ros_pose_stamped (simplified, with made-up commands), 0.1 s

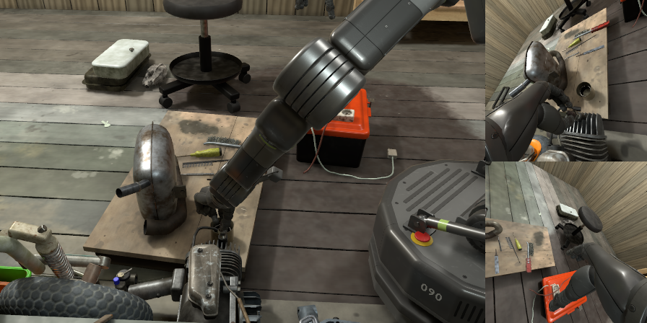R 604 6 603, 0 0 -100, 100 0 0, 96, tips 15 -12 123, 21 106 124, 4 106 125, -13 107 122, -28 104 102. L 410 496 253, 0 0 -100, -97 26 0, 14, tips 15 -32 124, 24 -61 125, 6 -62 125, -10 -41 62, -22 -40 56. Camera -200 960 965, 62 -53 -58, -65 -76 0
right_pose: {position: {x: 0.6037, y: 0.0057, z: 0.6026}, orientation: {x: -0.707, y: -0.707, z: 0.002, w: 0.000}}
right_gripper: {position: 0.0960}
right_thumb: {thumb_x: 0.0149, thumb_y: -0.0120, thumb_z: 0.1231}
right_index: {index_x: 0.0211, index_y: 0.1056, index_z: 0.1242}
right_middle: {middle_x: 0.0039, middle_y: 0.1063, middle_z: 0.1253}
right_ring: {ring_x: -0.0126, ring_y: 0.1067, ring_z: 0.1216}
right_little: {little_x: -0.0282, little_y: 0.1044, little_z: 0.1022}
left_pose: {position: {x: 0.4099, y: 0.4963, z: 0.2531}, orientation: {x: 0.609, y: -0.793, z: 0.000, w: 0.000}}
left_gripper: {position: 0.0144}
left_thumb: {thumb_x: 0.0149, thumb_y: -0.0318, thumb_z: 0.1240}
left_index: {index_x: 0.0236, index_y: -0.0608, index_z: 0.1252}
left_middle: {middle_x: 0.0062, middle_y: -0.0616, middle_z: 0.1253}
left_ring: {ring_x: -0.0099, ring_y: -0.0411, ring_z: 0.0616}
left_little: {little_x: -0.0217, little_y: -0.0398, little_z: 0.0558}

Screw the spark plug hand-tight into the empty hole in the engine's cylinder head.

right_pose: {position: {x: 0.6036, y: 0.0058, z: 0.6025}, orientation: {x: -0.707, y: -0.707, z: 0.001, w: 0.000}}
left_pose: {position: {x: 0.4095, y: 0.4953, z: 0.2515}, orientation: {x: 0.733, y: -0.680, z: 0.000, w: -0.001}}
left_gripper: {position: 0.0128}
left_thumb: {thumb_x: 0.0150, thumb_y: -0.0327, thumb_z: 0.1240}
left_index: {index_x: 0.0236, index_y: -0.0607, index_z: 0.1252}
left_middle: {middle_x: 0.0062, middle_y: -0.0607, middle_z: 0.1254}
left_ring: {ring_x: -0.0100, ring_y: -0.0409, ring_z: 0.0635}
left_little: {little_x: -0.0218, little_y: -0.0400, little_z: 0.0580}
